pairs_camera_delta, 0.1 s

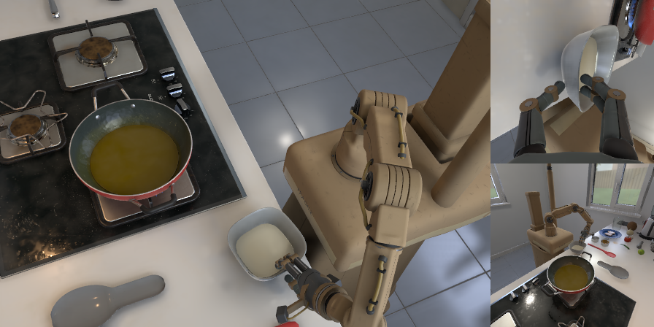R 82 213 956, -46 -16 87, -32 -89 -33, 21, tips 0 -17 122, 10 18 123, -10 18 123. Camera 948, 6 -57 -82

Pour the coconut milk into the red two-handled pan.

position x=-1 y=+3 z=+7 rotation rx=-0.2 ry=+0.0 rz=-0.1 grip=-7 thumb thumb_x=+0 thumb_y=+7 thumb_z=-2 index index_x=+0 index_y=-5 index_z=-1 middle middle_x=+0 middle_y=-5 middle_z=-1
